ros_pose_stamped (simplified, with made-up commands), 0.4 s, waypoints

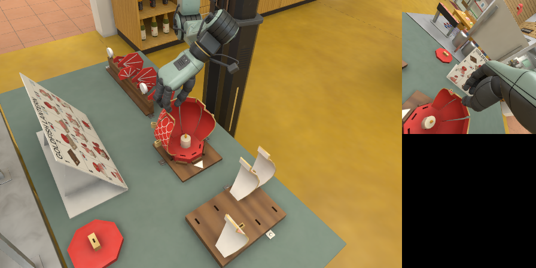R 249 350 1023, 12 -15 -98, 97 21 9, 15, tips 19 39 149, 30 74 150, 8 73 150, -13 49 79. Base. Camera 440 966 1584, -29 -62 -73, -93 37 6
pose: {position: {x: 0.2488, y: 0.3496, z: 1.0230}, orientation: {x: 0.627, y: 0.773, z: -0.020, w: 0.093}}
gripper: {position: 0.0151}
thumb: {thumb_x: 0.0194, thumb_y: 0.0392, thumb_z: 0.1489}
index: {index_x: 0.0304, index_y: 0.0736, index_z: 0.1504}
middle: {middle_x: 0.0083, middle_y: 0.0732, middle_z: 0.1499}
ring: {ring_x: -0.0132, ring_y: 0.0486, ring_z: 0.0793}
base: {forward: 0.0000, left: 0.0000, turn_left: 0.000}

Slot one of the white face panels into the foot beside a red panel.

pose: {position: {x: 0.2488, y: 0.3496, z: 1.0230}, orientation: {x: 0.625, y: 0.775, z: -0.021, w: 0.096}}
thumb: {thumb_x: 0.0194, thumb_y: 0.0388, thumb_z: 0.1489}
index: {index_x: 0.0309, index_y: 0.0738, index_z: 0.1505}
middle: {middle_x: 0.0083, middle_y: 0.0733, middle_z: 0.1499}
ring: {ring_x: -0.0132, ring_y: 0.0489, ring_z: 0.0787}
base: {forward: -0.0025, left: 0.0000, turn_left: 0.003}
